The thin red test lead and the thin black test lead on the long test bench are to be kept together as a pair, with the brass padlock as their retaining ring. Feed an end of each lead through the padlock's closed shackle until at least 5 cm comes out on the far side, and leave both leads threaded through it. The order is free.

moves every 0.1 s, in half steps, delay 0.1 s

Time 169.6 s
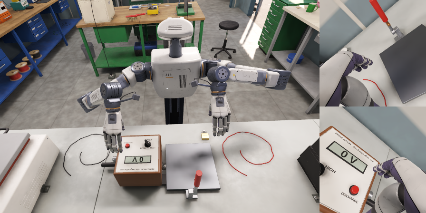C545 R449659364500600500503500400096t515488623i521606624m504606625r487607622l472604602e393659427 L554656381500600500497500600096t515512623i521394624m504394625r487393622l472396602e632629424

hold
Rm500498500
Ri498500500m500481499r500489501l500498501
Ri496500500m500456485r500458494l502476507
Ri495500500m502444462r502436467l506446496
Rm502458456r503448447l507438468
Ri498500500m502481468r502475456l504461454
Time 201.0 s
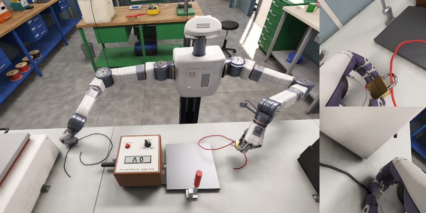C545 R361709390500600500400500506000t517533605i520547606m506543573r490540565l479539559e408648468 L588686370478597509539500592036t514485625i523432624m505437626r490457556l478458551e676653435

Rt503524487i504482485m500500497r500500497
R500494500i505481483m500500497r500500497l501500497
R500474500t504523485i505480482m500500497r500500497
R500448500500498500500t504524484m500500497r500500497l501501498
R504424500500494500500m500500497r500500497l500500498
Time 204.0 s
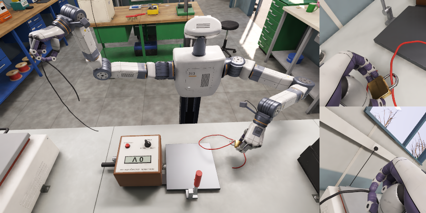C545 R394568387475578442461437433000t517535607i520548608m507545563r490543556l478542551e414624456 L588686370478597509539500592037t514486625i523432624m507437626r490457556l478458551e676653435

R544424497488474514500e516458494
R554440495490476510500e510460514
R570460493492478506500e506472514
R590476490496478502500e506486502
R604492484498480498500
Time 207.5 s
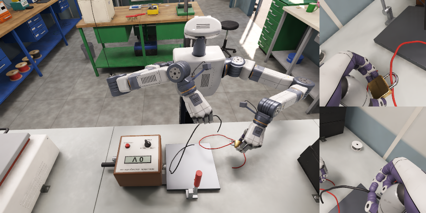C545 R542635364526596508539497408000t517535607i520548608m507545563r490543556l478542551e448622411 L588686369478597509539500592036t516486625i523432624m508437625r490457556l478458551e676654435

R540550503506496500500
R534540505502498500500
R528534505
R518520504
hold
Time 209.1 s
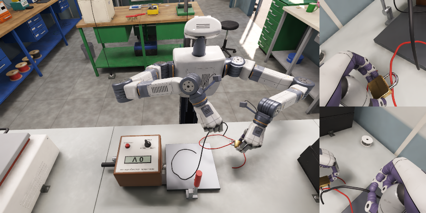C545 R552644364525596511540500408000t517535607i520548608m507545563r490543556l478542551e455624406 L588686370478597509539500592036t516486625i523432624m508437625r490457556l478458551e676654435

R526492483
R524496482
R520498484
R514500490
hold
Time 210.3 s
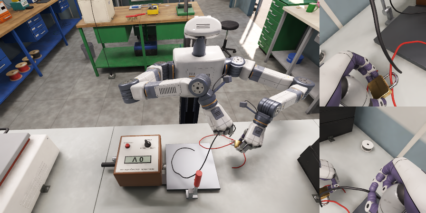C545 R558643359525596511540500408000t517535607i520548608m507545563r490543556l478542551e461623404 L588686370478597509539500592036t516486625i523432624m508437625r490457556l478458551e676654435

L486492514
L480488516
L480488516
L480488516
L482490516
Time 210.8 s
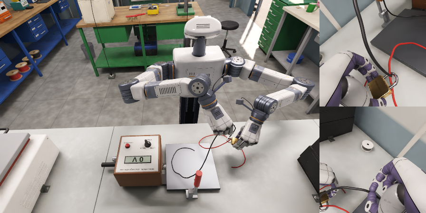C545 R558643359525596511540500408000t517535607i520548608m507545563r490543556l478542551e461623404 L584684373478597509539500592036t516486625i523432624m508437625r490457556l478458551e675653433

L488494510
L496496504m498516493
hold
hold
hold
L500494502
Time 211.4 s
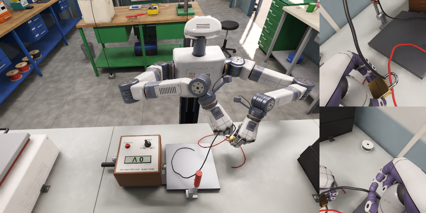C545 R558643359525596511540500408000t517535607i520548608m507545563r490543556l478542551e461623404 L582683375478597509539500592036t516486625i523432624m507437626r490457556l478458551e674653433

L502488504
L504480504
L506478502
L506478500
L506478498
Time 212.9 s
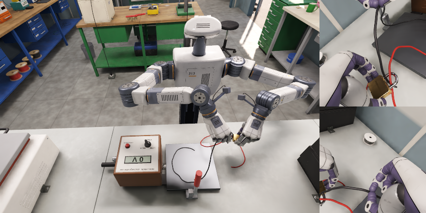C545 R560659360521597510540501408000t517535607i520548608m507545563r490543556l478542551e461628402 L586679373478597509539500592036t516486625i523432624m507437626r490457556l478458551e676651434

R510548508498500504500 L504514496
R512548508498500504500 L504514496
R514544508 L504514496
R516546510498500502500 L506516496
R518544512498500504500 L506516496
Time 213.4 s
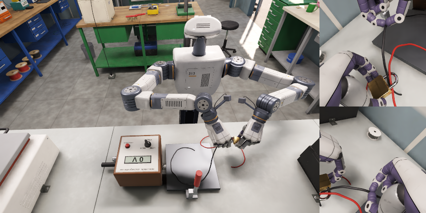C545 R563671362519598508540500408000t517535607i520548608m507545563r490543556l478542551e462633401 L587683372478597509539500592036t516486625i523432624m507437626r490457556l478458551e676653435

R518540512 L506514498
R512526508 L502508498
hold
R500500500
hold
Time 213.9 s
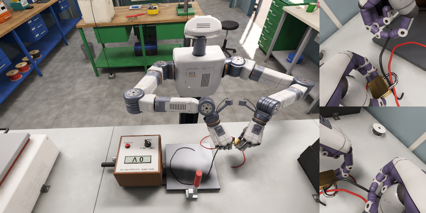C545 R565677364518598508540500408000t517535607i520548608m507545563r490543556l478542551e465635399 L588685372478597509539500592036t516486625i523432624m507437626r490457556l478458551e676654436

hold
hold
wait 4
R494516484 L496514486498500496500
R489532470 L493530470496500492500
R487544462 L489540462496500488500
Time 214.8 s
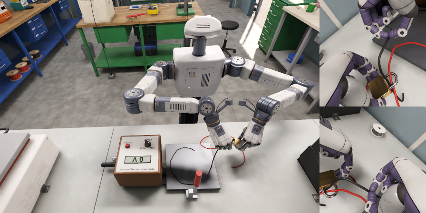C545 R565678362518598508540500408000t517535607i520548608m507545563r490543556l478542551e464637399 L587687370479597509539500592036t516486625i523432624m507437626r490457556l478458551e675655433

R487544466 L489540466494500488500e481506474
R489542472 L491540472494500488500
R490542478 L492540478494500488500
R492538482 L492538482494500490500
R492538484 L494536484496500492500
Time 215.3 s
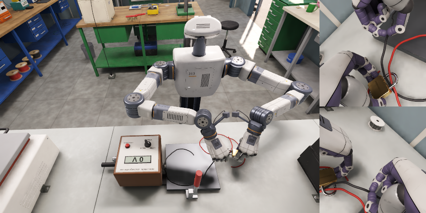C545 R562689354518598508540500408000t517535607i520548608m507545563r490543556l478542551e463643399 L585698362490599505540500592036t516486625i523432624m507437626r490457556l478458551e670658427

R494530488 L496528488498500494500
R496524492 L498522494
R498512496 L500512498
L500504500498500500500
hold
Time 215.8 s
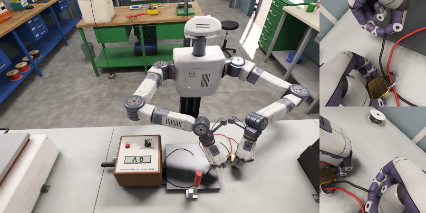C545 R561695352518598508540500408000t517535607i520548608m507545563r490543556l478542551e463646399 L585704360493600503540500592036t516486625i523432624m507437626r490457556l478458551e668660426

hold
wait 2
Rt503521486i504483484m500500501r500500501 Lt500490499m499509497
Rt501507497i500501496m500498503r500498503l500500502 Lt501500500m500501500
Rt499487502i497522502m500500506r500498506l501497505 Lt500502500i500498500m500498500
Rt498479504i496528503m500499506l501497507 Lt499504499i500495500m500496499
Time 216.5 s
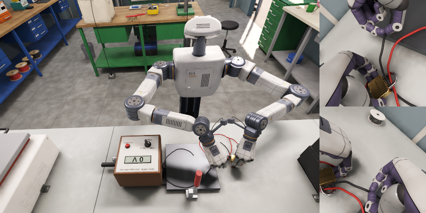C545 R561695352518598508540500408000t517537606i519551607m507544565r490542558l478542552e463646399 L584704360493600503540500592038t517487625i523432624m507436626r490457556l478458551e668660426

Rt498475503i496528503m500500505 Lt499509500i500488501m500484499r500501502l500501501
Rt499486501m499500506r500500502l500500504 Lt499510499i500487501m499477498r500500504l500501504
Rt500495499i499506500r500500502l500500502 Lt499503500m499483500r500501504l500501503
Rr500500502 Lt500497500i501495500m499493500r501503504l501501505
R500488500m500500501r500500502 L500488500t500495500r500502504
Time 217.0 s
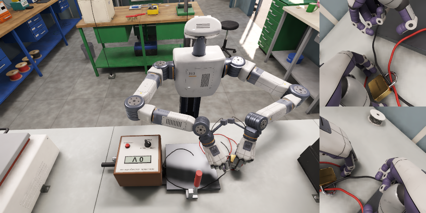C545 R561695352518598508540500408034t515513610i515581610m506544574r490541563l478539559e463646399 L584704360493600503540500592064t515495624i523417625m507414625r490458560l478460554e668660426

R500468502r500500502 L502468500m500501500r500502504l500500503
R496448504 L504448504i500499500m500501500r500500502l500500502
R490438510e492458506 L510438510r500500502
R482432518500500502500e484458510 L518432518
R473426527e472462515 L525426529r500500502l501500501
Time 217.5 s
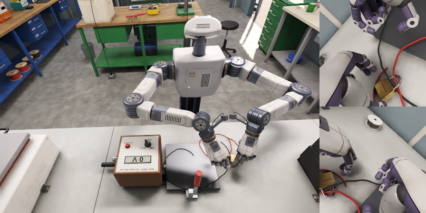C545 R559685353518598508540500408034t515513609i515581610m506544574r490541566l478539559e461638400 L586693361493600502540501592061t515491624i524416625m506415625r490460565l478460558e670654427

R465422533e464462521 L531422537
R459418537 L537420541
R457418539 L539418543l500501501e529464537
R457416541 L541416543
R467436531 L531436533
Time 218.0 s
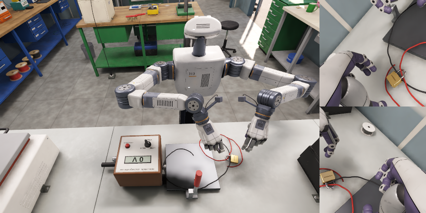C545 R550664362517598507540500408034t515513609i515581610m506544574r490541566l478539559e451628407 L595673371493600502540501592060t515491624i524416625m506415625r490460566l479461560e677646436

R484468516 L516470516
hold
L500502496
hold
hold
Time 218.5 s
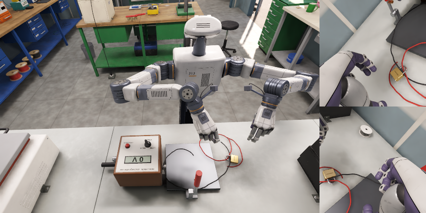C545 R547658365517598508540500408034t515513609i515581610m506544574r490541566l478539559e450627408 L598667374493600503540500592060t515491624i524416625m506415625r490460566l478461560e678644438

hold
hold
hold
hold
hold
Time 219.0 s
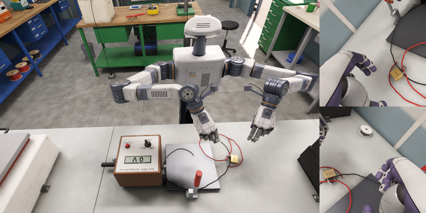C545 R547658365517598508540500408034t515513609i515581610m506544574r490541566l478539559e450627408 L598666374493600503540500592060t515491624i524416625m506415625r490460566l478461560e678644438

hold
hold
hold
hold
hold
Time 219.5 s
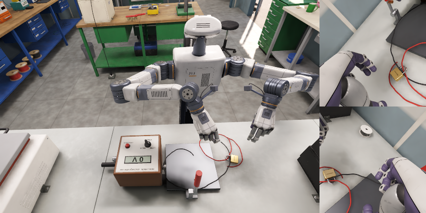C545 R547658365517598508540500408034t515513609i515581610m506544574r490541566l478539559e450627408 L598666374493600503540500592060t515491624i524416625m506415625r490460566l478461560e678644438

hold
hold
hold
hold
hold
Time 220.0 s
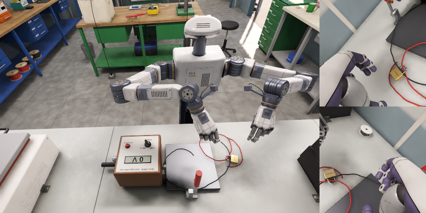C545 R547658365517598508540500408034t515513609i515581610m506544574r490541566l478539559e450627408 L598666374493600503540500592060t515491624i524416625m506415625r490460566l478461560e678644438

done
